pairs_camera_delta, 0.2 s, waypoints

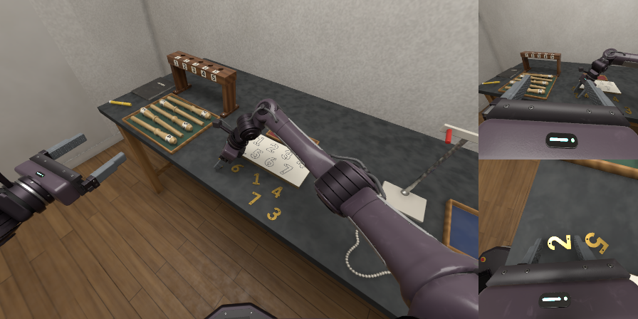R -71 1 766, -48 48 73, 27 -72 64, 63. L -310 -24 442, 42 -63 65, 90 37 -23, 110. Camera 597, 0 -67 -75

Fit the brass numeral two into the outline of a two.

R: position x=-3 y=+4 z=+6 rotation rx=+0.1 ry=+0.0 rz=+0.0 | L: position x=+0 y=+0 z=+0 rotation rx=+0.1 ry=+0.0 rz=+0.0
